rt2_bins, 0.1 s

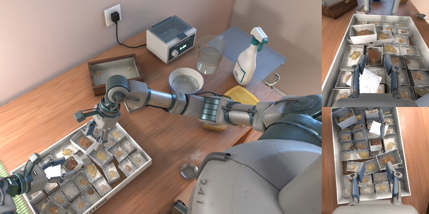R 501 55 877, 8 52 -85, 99 -14 1, 56. L 517 176 810, -5 -84 -54, -100 5 0, 51. Base. Camera 66 208 1656, 39 -43 -81, -71 -71 3

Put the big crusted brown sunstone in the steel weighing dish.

0 130 135 126 126 128 130 106 129 132 129 128 128 128 121 128 128 128
